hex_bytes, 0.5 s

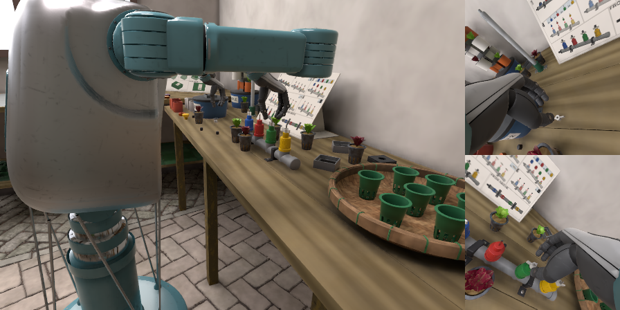R 129 181 878, 0 100 0, 97 0 26, 25, tips 16 26 125, 24 67 125, 7 67 125. L -71 224 1333, 1 100 -1, -62 0 -79, 27, tips 15 -26 124, 24 -68 125, 7 -68 125. Base. Camera 1078, 0 34 94, 100 -1 0

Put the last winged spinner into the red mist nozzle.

7FB7F665D800800800B9F7F28047FF7F38068008008008007747D08DF8007F67C5B66800800800800800800800800800800800800
